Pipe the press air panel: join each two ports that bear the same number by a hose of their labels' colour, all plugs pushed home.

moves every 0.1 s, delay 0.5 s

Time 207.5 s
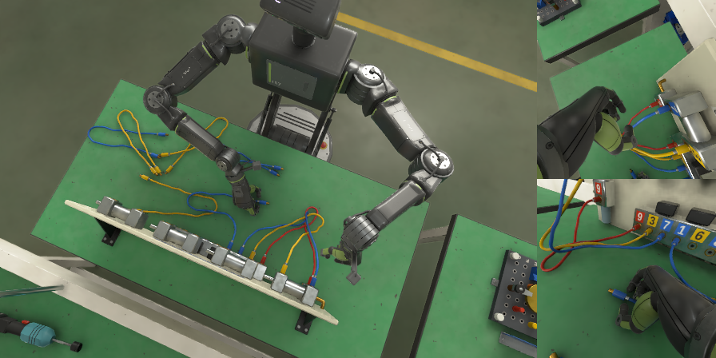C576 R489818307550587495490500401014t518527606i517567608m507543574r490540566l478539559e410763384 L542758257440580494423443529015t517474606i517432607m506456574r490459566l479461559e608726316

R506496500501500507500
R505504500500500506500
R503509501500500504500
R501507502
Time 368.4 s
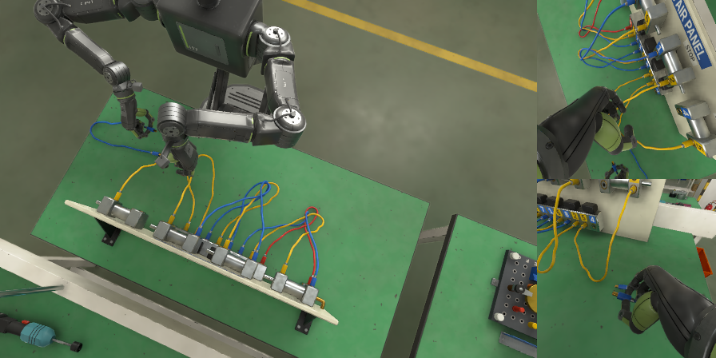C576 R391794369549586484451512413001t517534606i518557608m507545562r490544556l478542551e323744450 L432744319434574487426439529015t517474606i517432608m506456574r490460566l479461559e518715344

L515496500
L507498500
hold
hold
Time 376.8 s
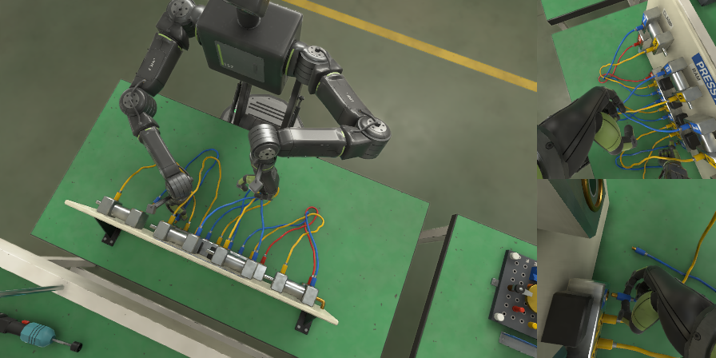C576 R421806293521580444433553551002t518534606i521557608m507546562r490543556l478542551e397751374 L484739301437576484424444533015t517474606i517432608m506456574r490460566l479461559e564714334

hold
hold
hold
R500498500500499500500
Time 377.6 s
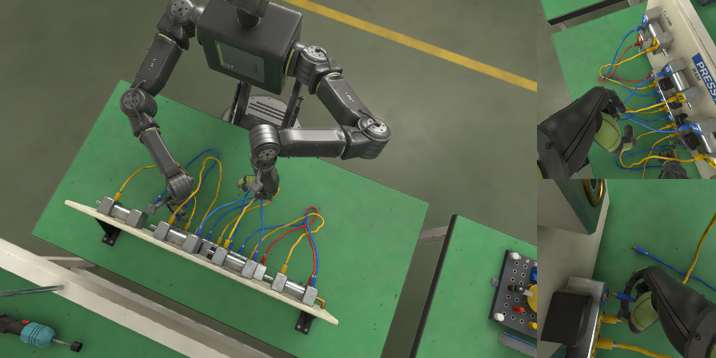C576 R421806293521580444433553551002t519534606i521557608m507546562r490543556l478542551e397752374 L485739301437576484424444533015t517474606i517432608m506456574r490460566l479461559e564714334

R496499494
R497498497t502512494i500488492
Rt502515492i500486490
Rt503517491i502484490
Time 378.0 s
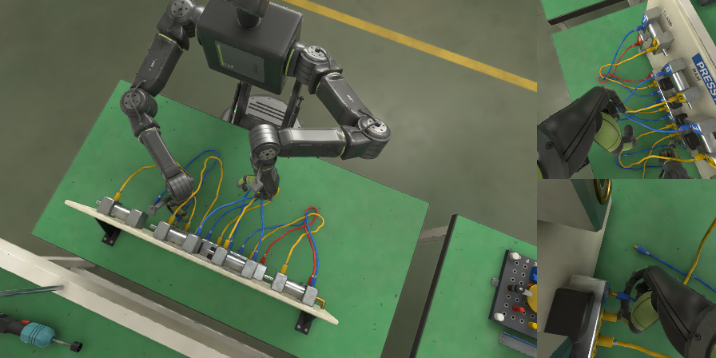C576 R421806292522580445432554550002t519534606i521557608m507546562r490543556l478542551e398751374 L485739301437576484424444533015t517474606i517432608m506456574r490460566l479461559e564714334

Rt504519489i504483489
Rt504521487i504481486
R497500500t504523485i505479484
R494500500
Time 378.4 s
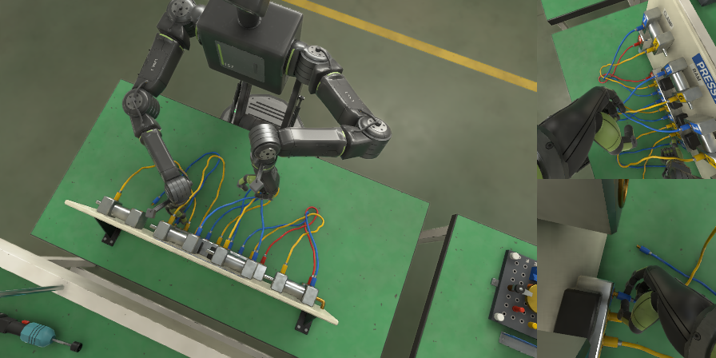C576 R421805290522580444432554550002t519534606i519556607m507546562r490543556l478542551e399751373 L485739302437576484424444533015t517474606i517432608m506456574r490460566l479461559e564714334

R492499499501501500500
R491499497502502500500
R491500495502503500500
R492500493502503500500
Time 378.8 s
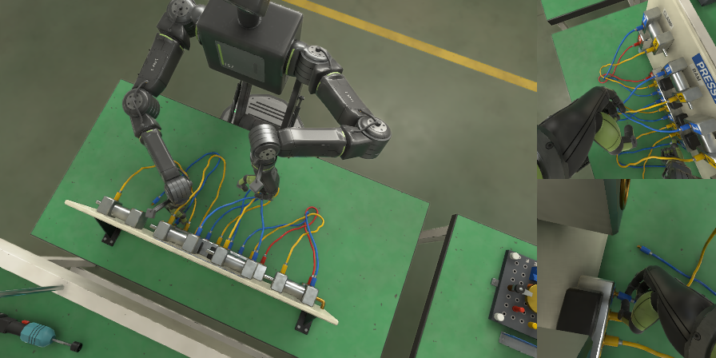C576 R421805290523580444432554549002t518534606i519556607m507546562r490543556l478542551e399751373 L485739301437576484424444533015t517474606i517432608m506456574r490460566l479461559e564714334

R491499491502504500500
R490499489502504500500t504522485
R489499487
R489499487501503500500
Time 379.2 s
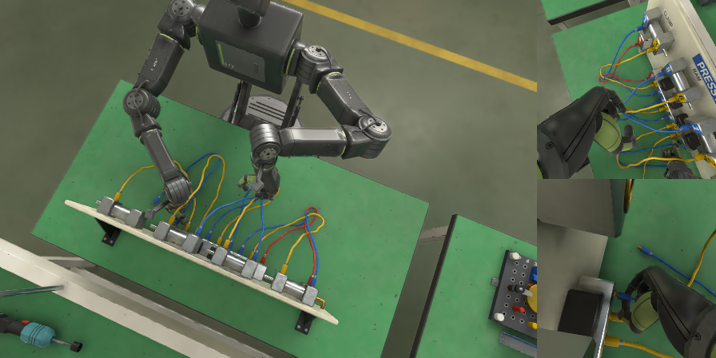C576 R420805289522580445432553550001t517535606i519557607m507546562r490543556l478542551e401751372 L485739302437576484424444533015t517474606i517432608m506456574r490460566l479461559e564714334

R490499488
hold
R491499490502501500500
hold
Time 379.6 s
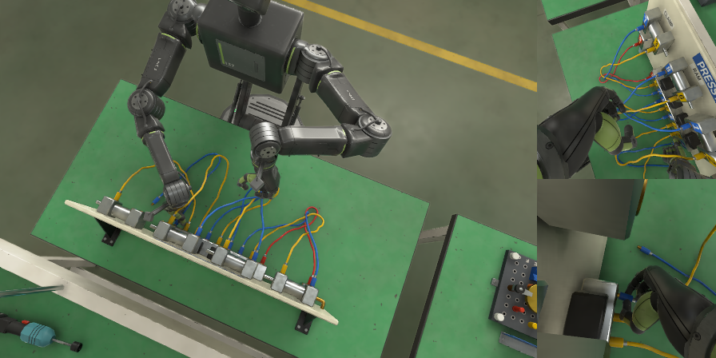C576 R420805288521581446434553554001t514536605i518558608m507546562r490543556l478542551e404750371 L485739302437576484424444533015t517474606i517432608m506456574r490460566l479461559e564714334

hold
R492498493500498501500
R492497496498495502500
R492496495
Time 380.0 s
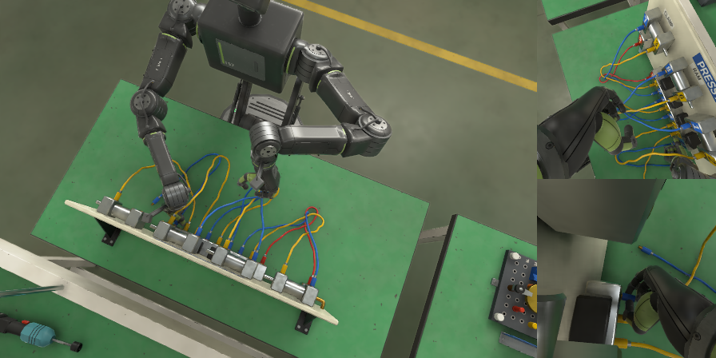C576 R419805287520581445435553555000t511537604i518558607m507546562r490543556l478542551e406750371 L485739302437576484424444533015t517474606i517432608m506456574r490460566l479461559e564714334

R494496496
R494496495
hold
R494498495
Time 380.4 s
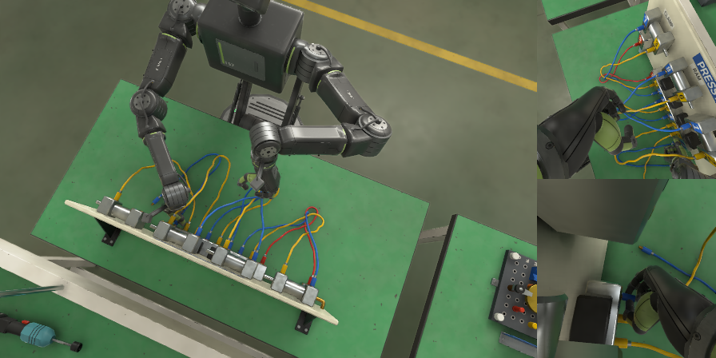C576 R419805287521580444434554552000t511537604i518558608m507546562r490543556l478542551e402750372 L485739302437576484424444533015t517474606i517432608m506456574r490460566l479461559e564714334

R494499495
hold
hold
hold
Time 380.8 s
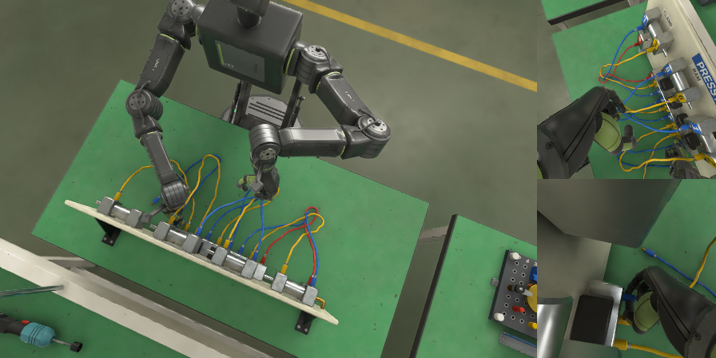C576 R418805287522580445432554550000t511537604i518558608m507546562r490543556l478542551e402750371 L485739302437576484424444533015t517474606i517432608m506456574r490460566l479461559e564714334

R497499499
R499499503500500501500
R500499505
R500499505
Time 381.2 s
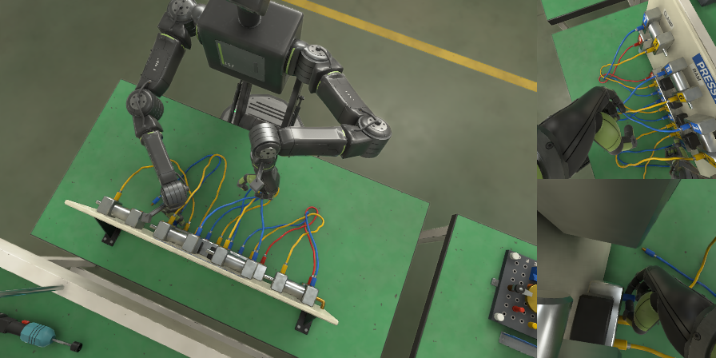C576 R418805287523580445432554550000t511537604i518558607m507546562r490543556l478542551e402750372 L485739302437576484424444533015t517474606i517432608m506456574r490460566l479461559e564714334

R500499505
hold
hold
hold
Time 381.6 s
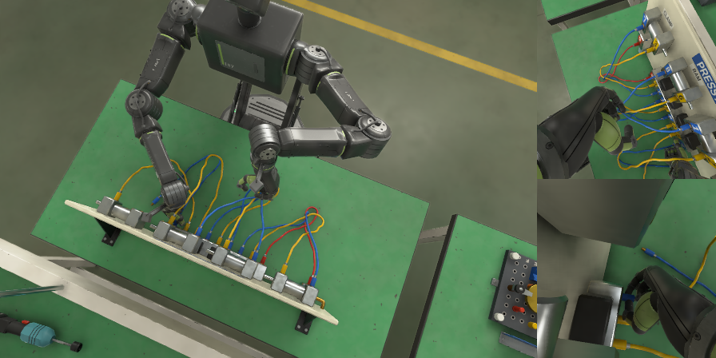C576 R419805287523580444432554550000t512537605i519557607m507546562r490543556l478542551e401750372 L484739301437576485424444533015t517474606i517432608m506456574r490460566l479461559e564714334

hold
R500499503500500500500t505517490i503483489
R500499501t502506497i501493497
Rt500499500i500501500
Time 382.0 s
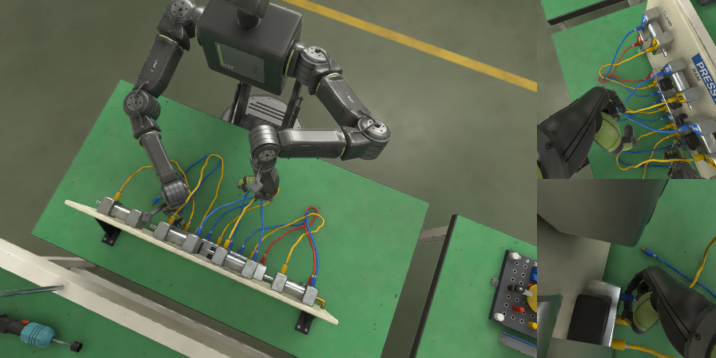C576 R419805287523580445432554550000t513536605i519557608m507546562r490543556l478542551e400750372 L484739301437576484424444533015t517474606i517432608m506456574r490460566l479461559e564714334

R500499502t500497500i499503500
R501499505t500495501i499505499
R502496512t502490500i499510499m500499505r500498503l500498504
R503489523501501503500t504491501m500499506r500499503l500499503
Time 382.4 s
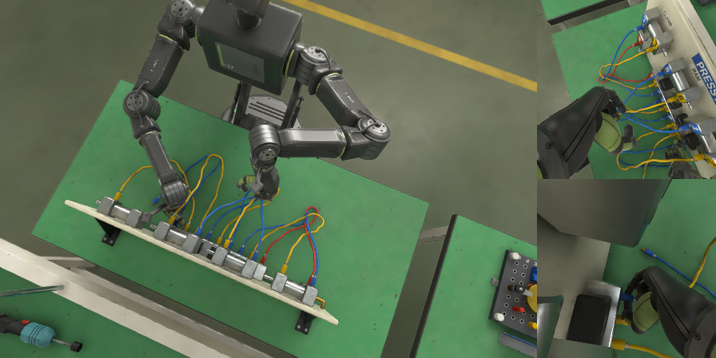C576 R419805287523580445432554550001t513536606i519557608m507546562r490543556l478542551e400750372 L484739301437576484424444533015t517474606i517432608m506456574r490460566l479461559e564714334

R501482533502502507500t503496500i499504500m500500506r500498506l501498506
R493480537503503512500t502500500m500500506r500499504l501500503
R483483536504504515500m500499505l500500503
R473488532505505517500t501501500m500499504r500500502l500500502e489485505
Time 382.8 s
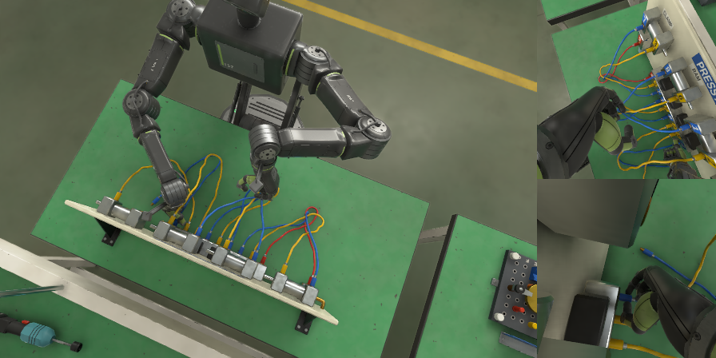C576 R419804289523580445432554550010t513530606i518564607m507545564r490543557l478541552e398750373 L485739301437576485424444533015t517474606i517432608m506456574r490460566l479461559e564714334

R465496527506505517500r500500502e490477505
R460503519507505517500r500500502e495477503 Le500499500
R461510512507505517500r500500502l500500501e503484498 Le499499500
R476523506507504516500e515502490
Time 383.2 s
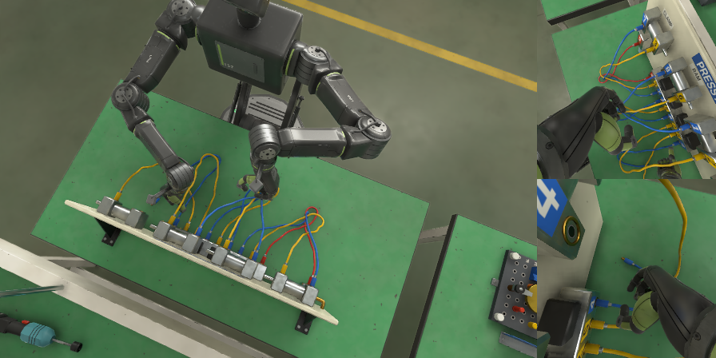C576 R416797304508585447427541554015t516526606i517568607m507544572r490541562l478540557e391746377 L485739301437576484424444533015t517474606i517432608m506456574r490460566l479461559e564714334

R493531501506504514500r500499501e526515485
R501529500504503510500l501499501e524518487
R501518500502501505500e514513493
R500509502
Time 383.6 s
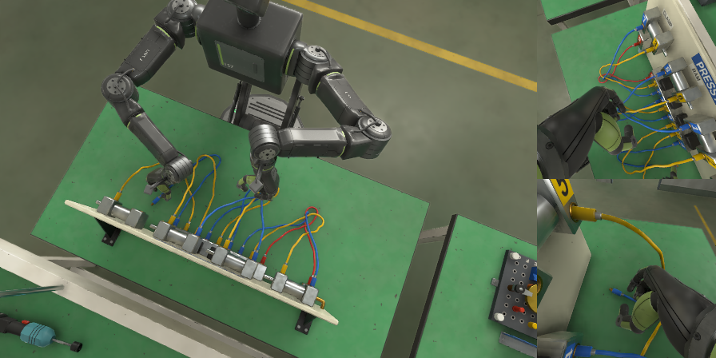C576 R399799312482588456423516562014t517526606i517568607m507544574r490541565l478540559e388738378 L484739301437576484424444533015t517474606i517432608m506456574r490460566l479461559e564713334

hold
hold
hold
hold
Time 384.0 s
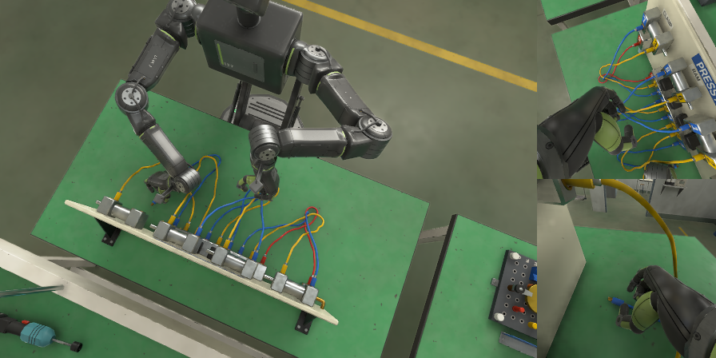C576 R397810312467587463425500566014t517526606i517568607m507544574r490540566l479539560e397743374 L485740301437576485424444532015t517474606i517432608m506456574r490460566l479461559e564713334

R501504503503502497500
R501509504506503494500
R498511500
R494511495502500499500
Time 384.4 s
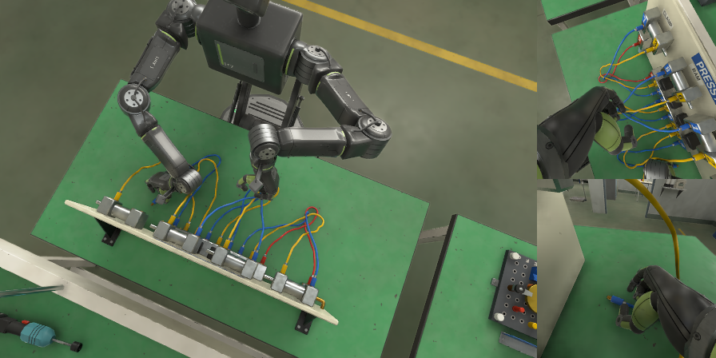C576 R397811313467587463425500566014t517526606i517568607m507544574r490540566l479539560e397744374 L484739301437576484424444533015t517474606i517432608m506456574r490460566l479461559e564713334

R493510494
R494507495
R496503498
hold
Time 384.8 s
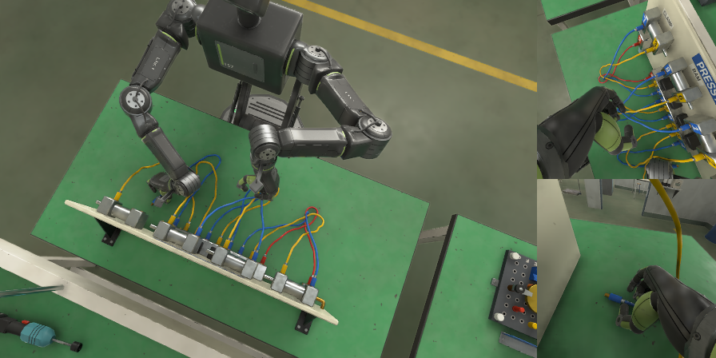C576 R397814313471590468426500568014t517526606i517568607m507544574r490540566l479539560e398746373 L485739301437576484424444533015t517474606i517432608m506456574r490460566l479461559e564713334

hold
hold
R499502499t500504501i500495501
R500502498
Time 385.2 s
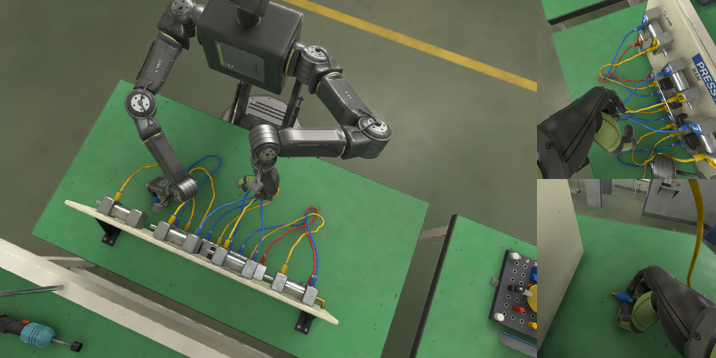C576 R395817311471591469426499567014t517527606i517568607m507544574r490540566l479539560e400748372 L485739301437576484424444533015t517474606i517432608m506456574r490460566l479461559e564713334

R500502499
Rt500502500i501495500
R499503501i501495500
Rt500498500i501495500
Rt499497500i500495500
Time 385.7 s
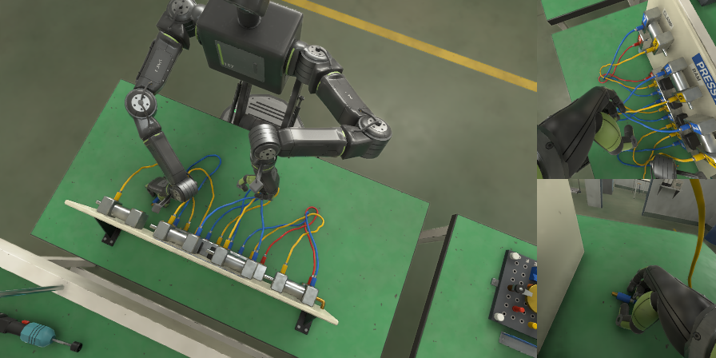C576 R395817310471591469426499568011t517529606i517565608m507544574r490540566l479539560e401749372 L485739301437576484424444533015t517474606i517432608m506456574r490460566l479461559e564713334

Rt500499501i499500500
Rt501509497i501493496m500500499r500501499l500501499
Rt502519492i503486490m500500497r500500497l500500497
Rt503524487i505480486l501500497
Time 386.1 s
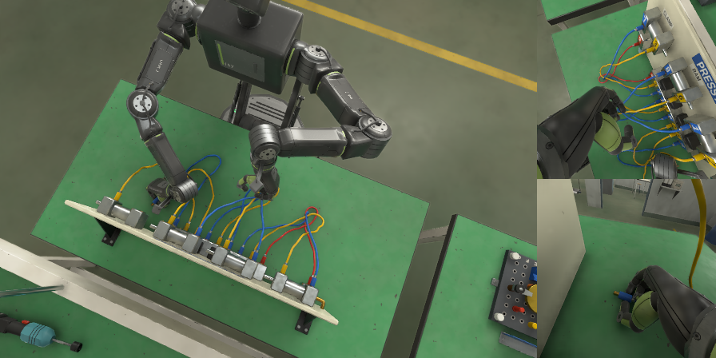C576 R395818310471591469426499567005t518531606i519559608m507544574r490540566l479539560e401749372 L485739301437576484424444533015t517474606i517432608m506456574r490460566l479461559e564713334

Rt502523487i504480486m500500497r500500497l501500497
R500498504i504479486m500500497r500500497l501501497
R501492506m500500497r500500497
R506483511498498497500m500500497r500500497l500500498
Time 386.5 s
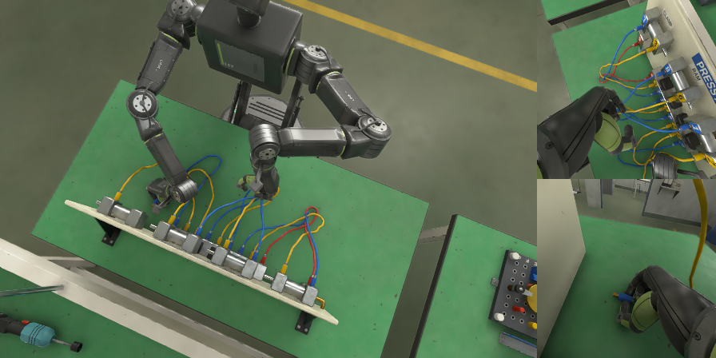C576 R395818310471591469426499567002t518533605i519557606m507544573r490540565l479539559e401749372 L485739301437576484424444533015t517474606i517432608m506456574r490460566l479461559e564713334

R513473517495495493500t502518489i503482488m500500497r500500497l500500498
R517464518493492489500t502514492i503486491m500500497l500500498
R520460513492490486500t502515491i503484490m500500497r500501498l500501498
R520457506492490485500t503518489i504482488m500500497
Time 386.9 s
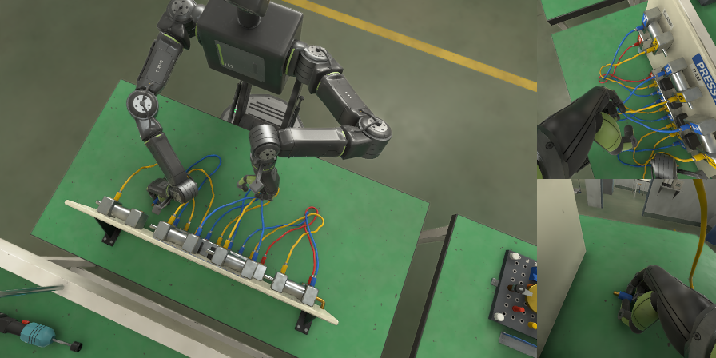C576 R395817310471591469426499567000t518535605i519557607m507544569r490540561l479540555e400748372 L485739301437576484424444533015t517474606i517432608m506456574r490460566l479461559e564713334

R518455501493490484500t503520487i505481486m500501498
R514454497494489484500t503522485i505479484r499501499l500501499
R510454495495489484500
R503456491495490484500t502518489i504482488m500501499r499501499
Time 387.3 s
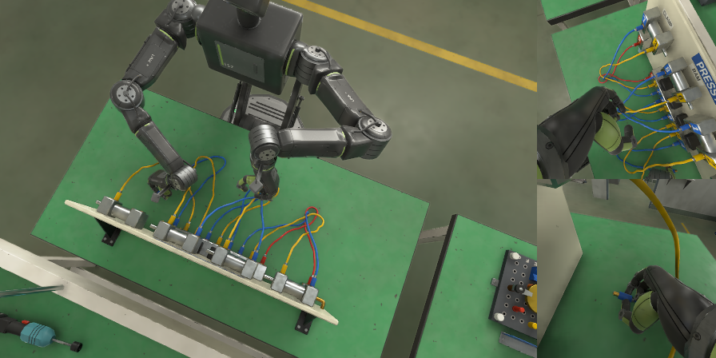C576 R402805315485590460421514560001t518535606i519557607m507544565r491540558l479540553e387738379 L484739301437576484424444533015t517474606i517432608m506456574r490460566l479461559e564713334

R496461486496491485500t502514492i503486491m500501498r500501498l500501499
R492470486497493489500t501509495i502489494
R493481490498496493500r500502499
R495490494m500500501
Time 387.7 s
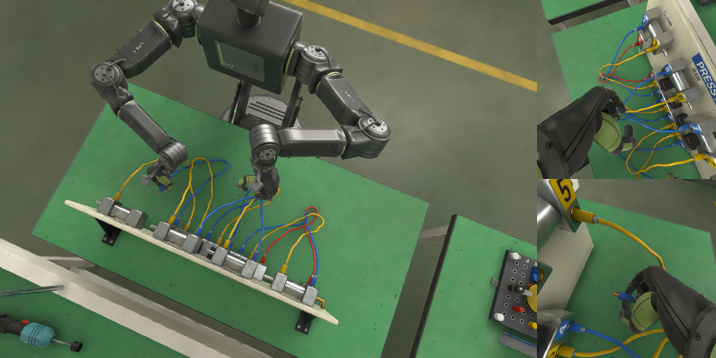C576 R410786315513586451419538545001t518535605i519557607m507545563r490541557l478541551e379729386 L485739301437576484424444533015t517474606i517432608m506456574r490460566l479461559e564713334

R497496497
hold
R500499501500500500500
R500499501
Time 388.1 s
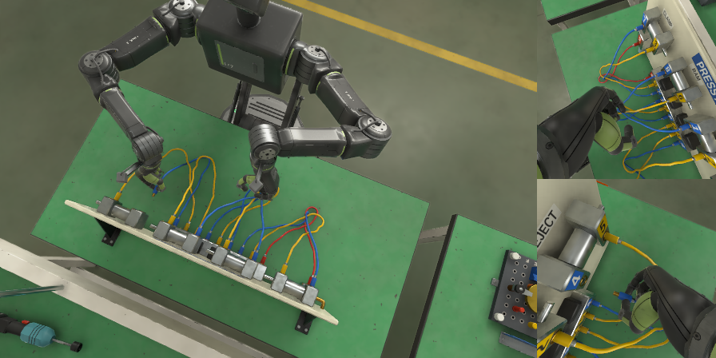C576 R409771309535579449423555533002t518535606i518557607m507546561r490542555l478542550e376727390 L484739301437576484424444533015t517474606i517432608m506456574r490460566l479461559e564713334

hold
hold
hold
hold
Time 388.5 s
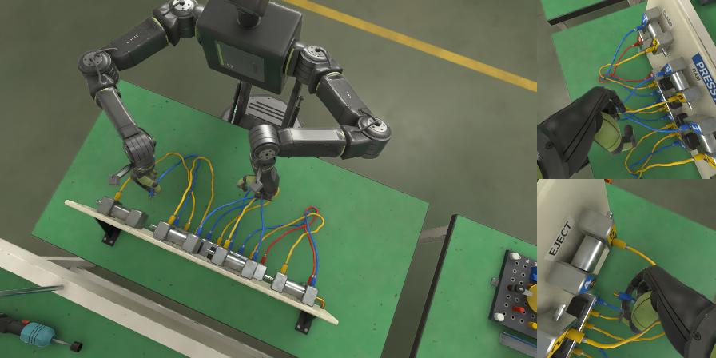C576 R409770307536578449424557532002t518534606i519557607m507546562r490543555l478542550e376727390 L484739301437576484424444533015t517474606i517432608m506456574r490460566l479461559e564713334

hold
R499499500
R497497494502502502500
R494496488504504505500
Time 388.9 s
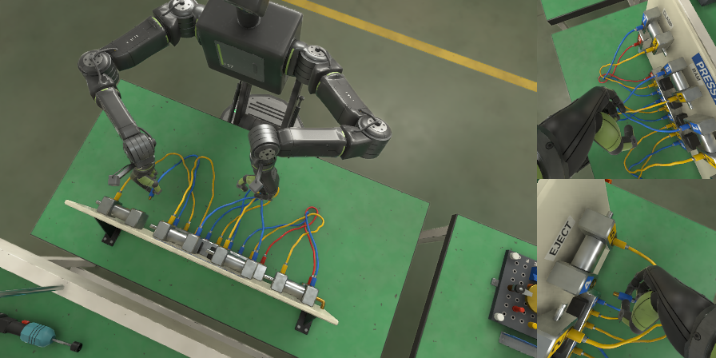C576 R409770307537578449424557532002t518534606i519557607m507546562r490543555l478542550e376727390 L484739301437576484424444533015t517474606i517432608m506456574r490460566l479461559e564713334

R494496484504504506500
R494497484504504506500
R495498488
R495499491
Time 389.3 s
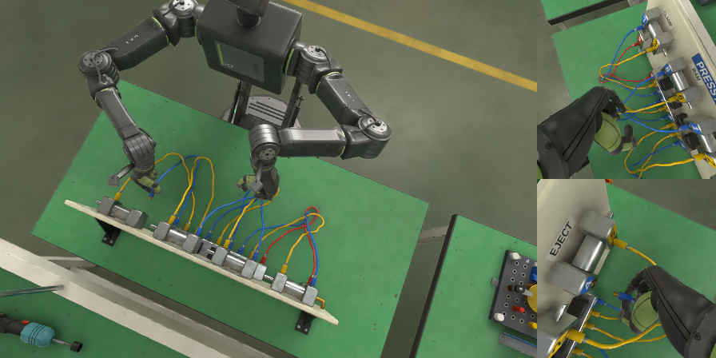C576 R408770306535579450424555534002t518534606i519557607m507546562r490543555l478542550e377726388 L484739301437576484424444533015t517474606i517432608m506456574r490460566l479461559e564713334

R495499493
R496499494
R498499496
R498499498t502511494r500500501l500500501
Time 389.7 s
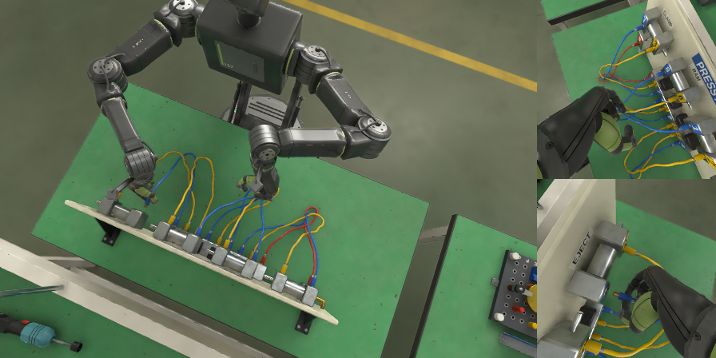C576 R405769299527584453422548541002t518534606i519557607m507546562r490543555l478542550e385724382 L485739301437576484424444533015t517474606i517432608m506456574r490460566l479461559e564713334

Rt503513493i503486492
Rt503516491i503484490
Rt504519488i504481487
R499499499500501500500t505521486i505479485
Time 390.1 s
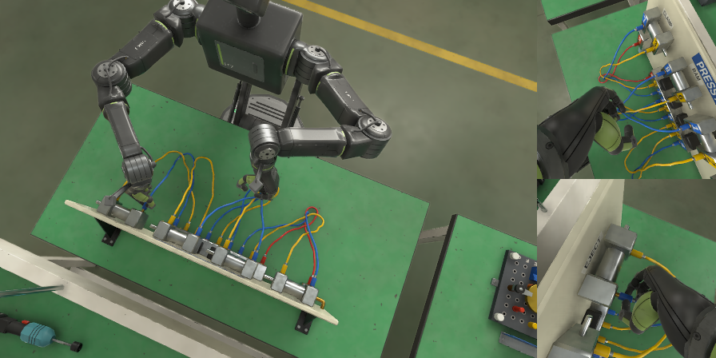C576 R404769297527584453422548541002t517535606i519557607m507546562r490543555l478542550e388725380 L484739302437576484424444533015t517474606i517432608m506456574r490460566l479461559e564713334

R499498498t505522485i505479484
R498498496500501500500
R496498494501502500500
R496498492501503500500
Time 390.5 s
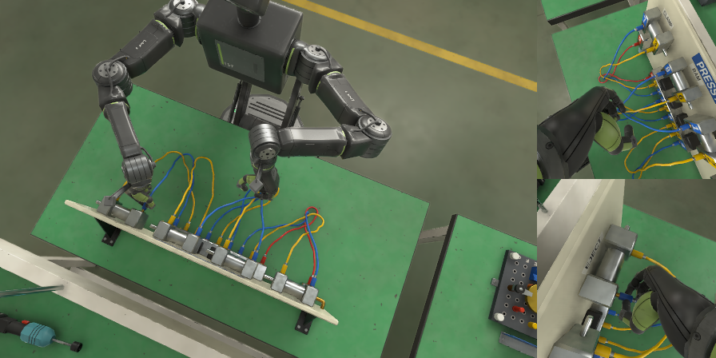C576 R404769296526584453422548541001t516535606i519557607m507546562r490543556l478542551e388725380 L484739301437576484424444533015t517474606i517432608m506456574r490460566l479461559e564713334

R495498490501503499500
R494499488501503499500
R493499487500503500500
R494498489500502500500
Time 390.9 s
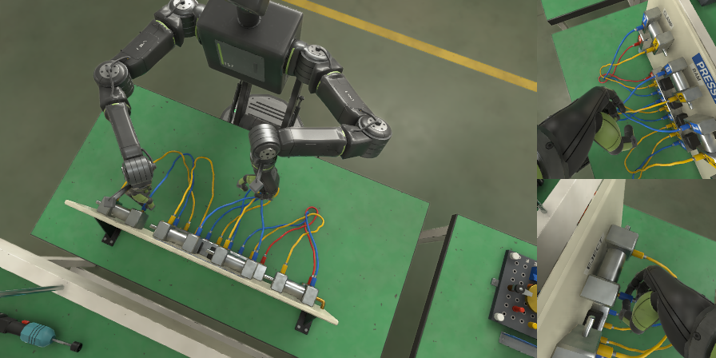C576 R404769296526585453423547543001t516535605i518557607m507546562r490543556l478542551e390725379 L485739302437576484424444533015t517474606i517432608m506456574r490460566l479461559e564713334

R494498489t506520487
hold
hold
hold
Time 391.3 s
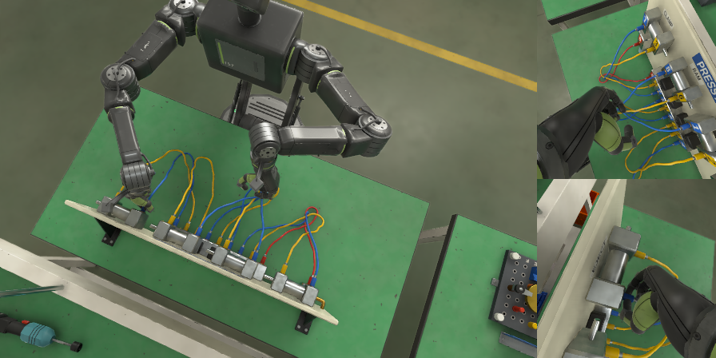C576 R403769294524585454425547547000t514536605i518558607m507546562r490543556l478542551e394725376 L485739302437576484424444533015t517474606i517432608m506456574r490460566l479461559e564713334

hold
hold
R497499497498498500500
R500499502497495501500
R501499504497494501500
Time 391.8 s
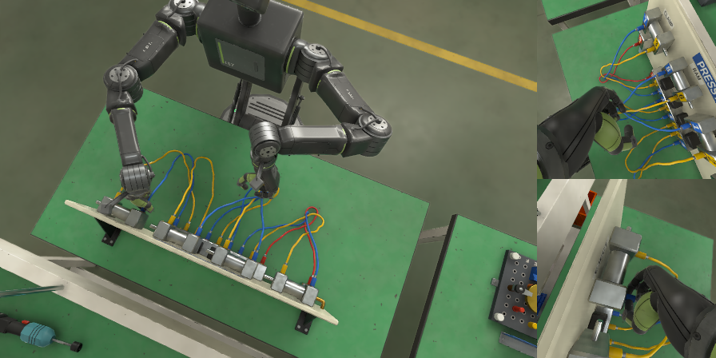C576 R403769293524586454426547548000t512537604i518558608m507546562r490543556l478542551e395725376 L485739302437576484424444533015t517474606i517432608m506456574r490460566l479461559e564713334

R502499505
R502498505499498500500
hold
hold
R501499502t504516491i504483489
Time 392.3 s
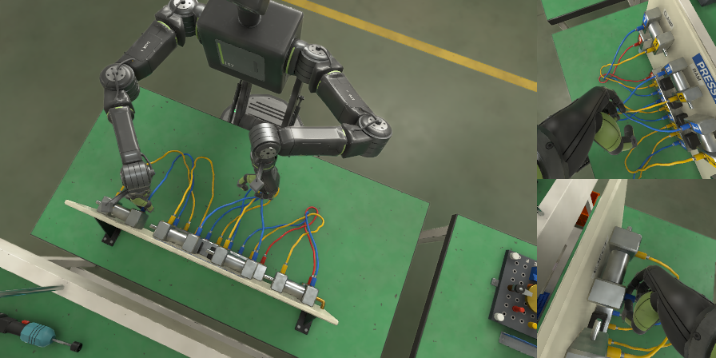C576 R403769294525584453423547544000t514537604i518558607m507546562r490543556l478542551e391725378 L484739301437576484424444533015t517474606i517432608m506456574r490460566l479461559e564713334

R500499501500500500500t501506497i501493497
Rt500499500i500501500
Rt500497501i500503500
R500497505t500495501i499504499
